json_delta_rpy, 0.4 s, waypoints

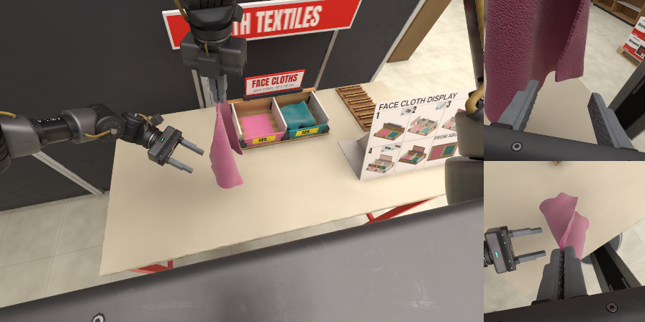R 484 -41 412, 0 0 -100, -42 -91 0, 3. L 469 59 196, -53 -79 -32, -83 55 1, 59. Base. Head -12 58. Camera 118 -14 721, 52 -11 -85, -21 -98 0

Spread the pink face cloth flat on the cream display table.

{"right": {"position": {"x": -0.2, "y": 0.0, "z": 0.2}, "rotation": {"roll": 0.0, "pitch": 0.1, "yaw": -0.1}, "grip": 0.00}, "left": {"position": {"x": -18.3, "y": -37.1, "z": -8.7}, "rotation": {"roll": -3.0, "pitch": 1.4, "yaw": -5.5}}, "base": {"forward": 0.1, "left": 0.0, "turn_left": 0.0}}
